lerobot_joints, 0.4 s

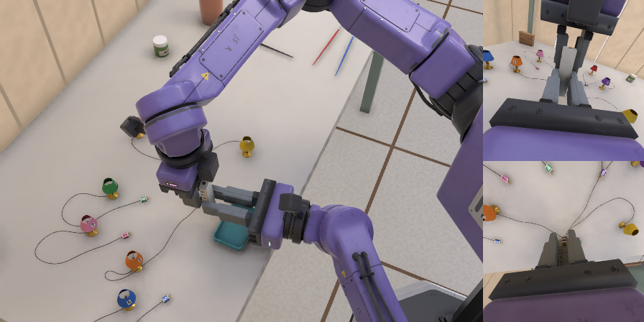R joints -54 130 -124 96 77 108 40, 509 -283 73, -9 -7 -99, -60 -79 11, 20. L joints 51 -5 99 93 -46 64 64, 486 -261 71, 80 -59 -3, -59 -80 11, 19. Torso joints 591. Camera 590 196 774, -20 -58 -79, -94 33 -1
{"right_j1.pos": -54.3, "right_j2.pos": 130.4, "right_j3.pos": -124.4, "right_j4.pos": 95.6, "right_j5.pos": 77.2, "right_j6.pos": 108.1, "right_j7.pos": 40.3, "right_grip.pos": 21, "left_j1.pos": 51.3, "left_j2.pos": -4.5, "left_j3.pos": 98.7, "left_j4.pos": 92.7, "left_j5.pos": -46.1, "left_j6.pos": 64.3, "left_j7.pos": 63.9, "left_grip.pos": 20, "t1.pos": 590.6}

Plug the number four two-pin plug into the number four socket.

{"right_j1.pos": -56.9, "right_j2.pos": 133.3, "right_j3.pos": -124.7, "right_j4.pos": 83.6, "right_j5.pos": 78.4, "right_j6.pos": 105.9, "right_j7.pos": 17.7, "right_grip.pos": 21, "left_j1.pos": 51.3, "left_j2.pos": -4.5, "left_j3.pos": 98.7, "left_j4.pos": 92.6, "left_j5.pos": -46.1, "left_j6.pos": 64.3, "left_j7.pos": 63.9, "left_grip.pos": 0, "t1.pos": 590.6}
